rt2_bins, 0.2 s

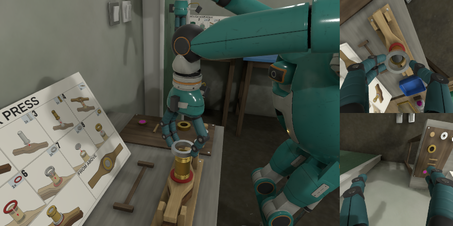R 524 -174 295, 0 0 -100, 0 100 0, 126, tips 0 -75 146, 12 74 147, -12 74 147. L 503 386 149, 1 1 -100, -74 67 0, 48, tips 0 36 145, 12 -29 147, -12 -29 147. Camera 518 863 473, 3 -89 -45, -100 -5 2

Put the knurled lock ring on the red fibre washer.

0 128 128 128 128 128 128 0 128 128 128 128 128 128 128 128 128 127 127 126 128 128 128 187 128 128 128 128 128 128 128 128 128
